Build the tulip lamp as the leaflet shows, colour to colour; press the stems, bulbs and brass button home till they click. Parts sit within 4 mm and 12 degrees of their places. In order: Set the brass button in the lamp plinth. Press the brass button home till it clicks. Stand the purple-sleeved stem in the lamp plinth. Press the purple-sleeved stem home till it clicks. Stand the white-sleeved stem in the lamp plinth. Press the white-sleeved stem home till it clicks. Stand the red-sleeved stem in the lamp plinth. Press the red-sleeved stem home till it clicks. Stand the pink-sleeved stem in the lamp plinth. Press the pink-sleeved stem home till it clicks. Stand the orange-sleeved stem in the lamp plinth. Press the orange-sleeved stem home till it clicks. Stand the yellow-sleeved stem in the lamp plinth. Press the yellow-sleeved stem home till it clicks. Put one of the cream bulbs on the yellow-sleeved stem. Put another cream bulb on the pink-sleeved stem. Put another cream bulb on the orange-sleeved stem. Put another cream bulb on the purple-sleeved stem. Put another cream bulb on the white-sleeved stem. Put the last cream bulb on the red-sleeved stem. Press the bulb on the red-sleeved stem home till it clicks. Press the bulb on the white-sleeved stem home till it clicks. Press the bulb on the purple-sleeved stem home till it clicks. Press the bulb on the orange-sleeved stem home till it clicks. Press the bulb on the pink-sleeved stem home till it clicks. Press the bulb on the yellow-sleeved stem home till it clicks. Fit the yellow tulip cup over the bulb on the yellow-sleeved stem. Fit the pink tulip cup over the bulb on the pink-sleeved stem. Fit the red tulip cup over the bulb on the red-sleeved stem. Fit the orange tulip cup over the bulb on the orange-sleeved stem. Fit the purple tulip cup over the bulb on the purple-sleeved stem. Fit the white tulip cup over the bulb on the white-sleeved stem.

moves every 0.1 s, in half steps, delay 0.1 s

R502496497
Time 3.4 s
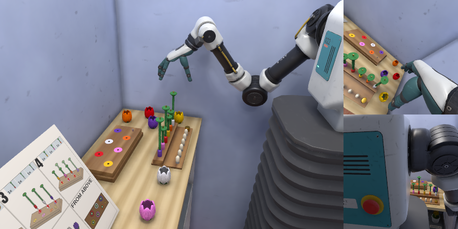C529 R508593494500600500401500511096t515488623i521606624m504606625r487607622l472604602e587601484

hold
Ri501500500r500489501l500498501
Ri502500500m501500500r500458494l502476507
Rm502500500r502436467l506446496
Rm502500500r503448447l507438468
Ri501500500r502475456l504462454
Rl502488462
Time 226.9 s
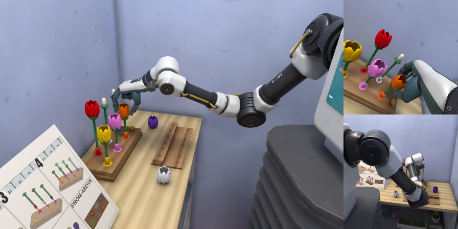C529 R462610455473596506406472521037t514521624i524573625m506573625r490541561l479539556e572601443

Rt500502500i500499500m500499500
Rt500499500i500501500m500501500
Rt500498500i500503500m500503500
R501496498t500495500i500505500m500505500
R501496498t500489500i500510500m500511500r500500501l500500501
Rt501484500i500514500m500515500r500500502l500500502
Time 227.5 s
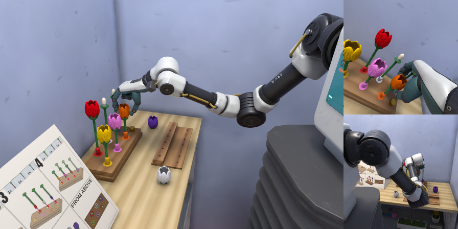C529 R462610456473596506406472521042t514519624i524575625m506575625r490541561l479539556e572601443

Rt501488500
Rm500506500r500500502l500500502
Rr500500502l500500502
hold
R501488498r500500502
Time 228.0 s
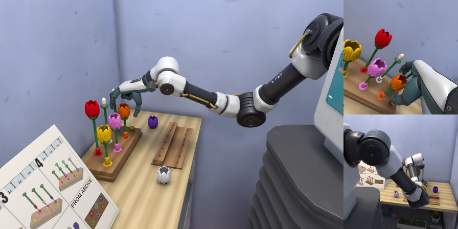C529 R462610456473596506406472521070t515504624i524589625m506590626r491541565l478539559e572601443

R501476498
R501460498
R501450498
R506448499500502500500
R513458502
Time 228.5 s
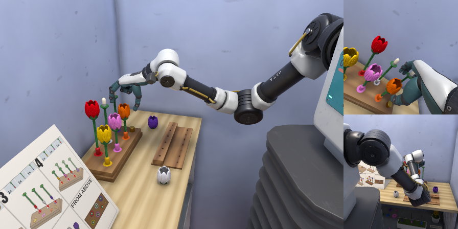C529 R462603456473596506406472521071t515504624i524589625m506590626r491541566l478539559e570599444

R527482515501502498500
R544506532500504497500
R550528550499506494500
R548544563498506493500
R543554569498506493500
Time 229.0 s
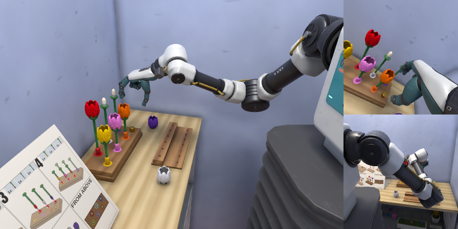C529 R471603464476597507406475524071t515504624i524589625m506590626r491541566l478539559e578594456

R539560571499506492500
R538564570499504492500
R536564569499504492500
R534566565498506493500
R530564557498506493500
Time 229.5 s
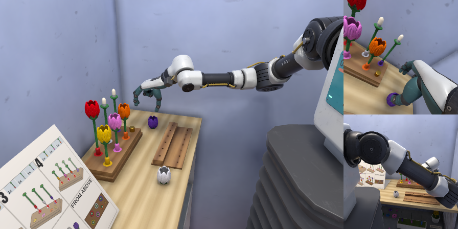C529 R481620482483598506406482529071t515504624i524589625m506590626r491541566l478539559e592581471

R524554542496504495500
R513540522498504496500
R505522506500502497500
R501508498
hold
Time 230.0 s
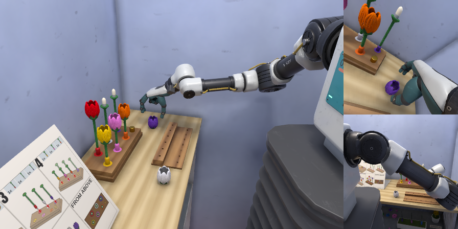C529 R485631490487599504406486532071t515504624i524589625m506590626r491541566l478539559e595582471

hold
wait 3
R498498499
hold
hold
hold
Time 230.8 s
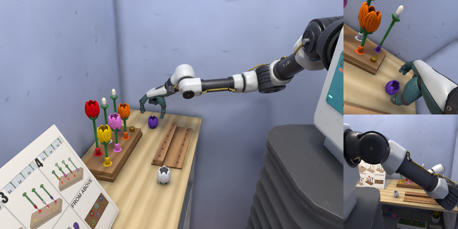C529 R485632490487599505406486532071t515504624i524589625m506590626r491541566l478539559e594582470

R501510498t500506500i500494500m500495499
R501522498m500495499
R501530498m500495500
R500532497t500503500m500499500
R500528497t500504500i500497500m500498500r500500498l501500499
R501522498t500502500i500498500m500499500r499500500l501500500
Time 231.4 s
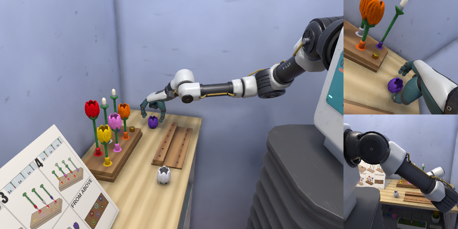C529 R485639490487599504406486532059t515510624i524583625m506584625r491541566l478539559e593588465

R501512498t499500500i500500501l500500501
Rt500499500
Ri500501500m500499500
R500498497
hold
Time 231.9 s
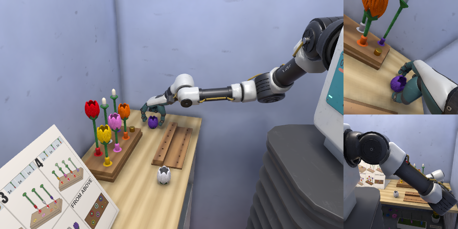C529 R485641490487599505406486532057t515511624i524583626m506583625r490541566l478539560e593589464

hold
R501496498
Rt500512500i500488500m500488500
Rt500504500i500498500m500498500r500500499l501500499
Rt500503500i500497500m500497500r501500500l501500500
Rt500503500i500495500m500495500
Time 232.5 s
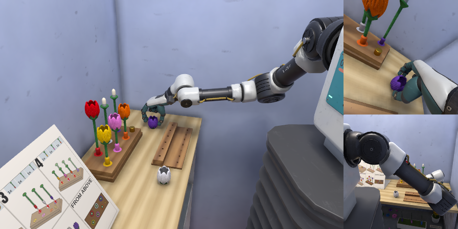C529 R485642490487599505406486532043t515518624i524576625m506576625r490541566l478539560e593589464

Ri500495500m500495500
Ri500495500m500495500
Rt500502500i500499500m500499500
Rt500503500r499500498l500500498
R500492497t500504499i500498499m500498499r499500497
R500486497m500497499l500500497
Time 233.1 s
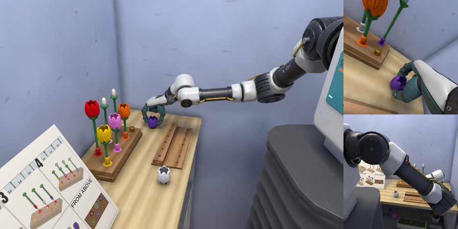C529 R485641490487599505406486532040t515518625i524573625m506574625r490541566l479539559e593589464

R501478498t500504499r500500498
R501472498r500501498
R498460496
R493450492
R481434486
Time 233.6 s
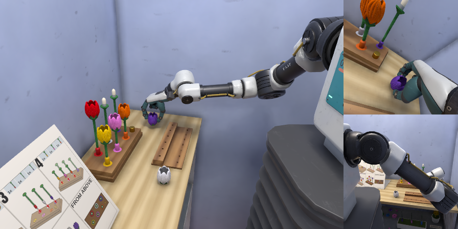C529 R485636490487599505406486532039t515519624i524572625m506573625r490541562l479539556e594586467

R467418478500502500500
R456406472
R451402469
R448402466
R449404465500502500500
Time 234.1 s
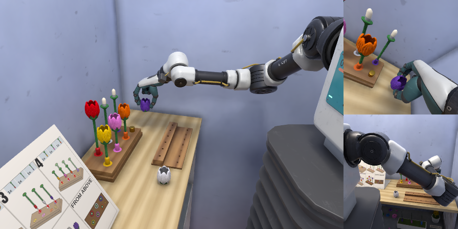C529 R476616485487599505407486533038t515519624i524572625m506573625r490541562l479539556e585583468

R449404465
R449404465
R446408463
R442414460
R442430457
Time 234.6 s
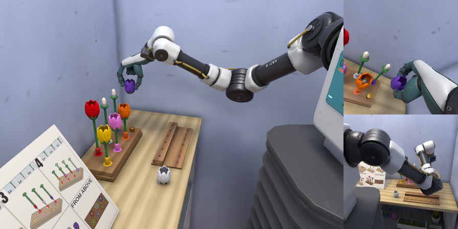C529 R463593477487599505407486534038t515520624i524572625m506573625r490541562l479539556e563585457

R445454460
R459482468
R477502481500502500500
R493510492
R501506498
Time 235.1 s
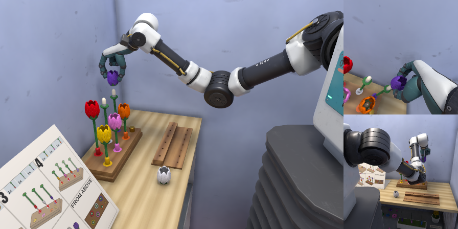C529 R451584468488599505407487534037t515520624i524572625m506573625r490541562l479539556e545583442

hold
hold
hold
R502504497
R504514498
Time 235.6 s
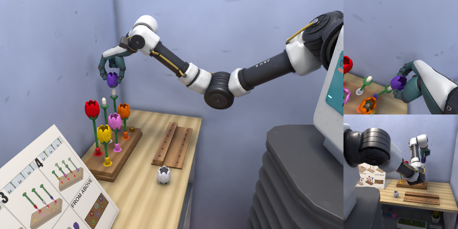C529 R450585468487599505407486534037t515520624i524572625m506572625r490541562l479539556e545583442

R504522498
R503522500
R501522498
R502522497
R502518497
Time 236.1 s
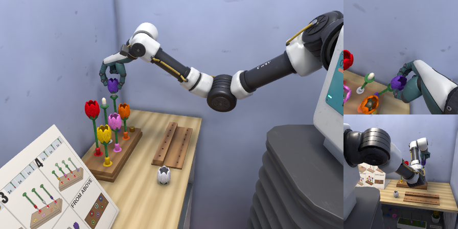C529 R451592469487599505407487534037t515520624i524572625m506572625r490541562l479539556e547586442

R502514497
R501510498
R501506498
hold
Ri500499501l500501499
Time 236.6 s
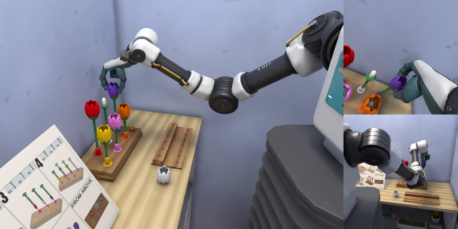C529 R450595469487599505407486534037t515520624i524572625m506572625r490541562l479539556e548587441

R504498498
hold
Rt500503500m500498500
Rt500501500m500499500
R501496498t500499500i500500499m500499500
Rt500497500i500502500m500502500
Rt500495500i500505500m500505500
Rt500490500i500513500m500511500r500500501l500499501
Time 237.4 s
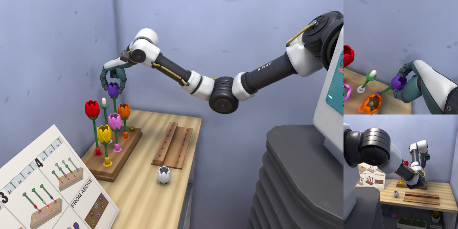C529 R450595469487599505407487534038t515519624i524572625m506572625r490541562l478540556e549587442

Rt500486500i500516500m500515500r500500502l500500502
hold
Rm500507500r500500502l500500502
Rr500500502
hold
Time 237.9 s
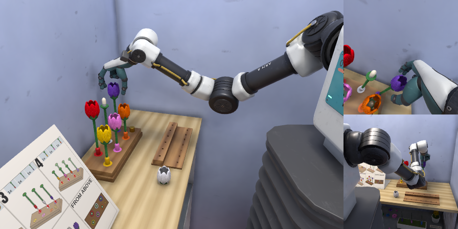C529 R450595469487599505407487534069t515505624i524589625m506589625r490541564l478540558e549587442

Rr500499501l501500501
Rr500499501
R502488497l501499501
R502476497
R502460497
R504448498
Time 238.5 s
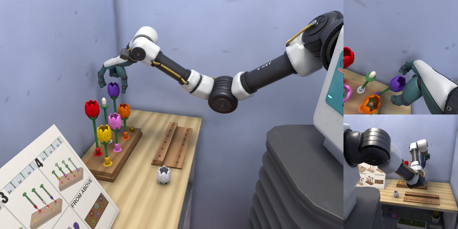C529 R450593468487599504407486534071t515504624i524589625m507589625r490540566l479539560e548587442

R505444496502496501500
R509446492502488501500
R519464477502480501500
R535486456502474501500
R550514435500470500500
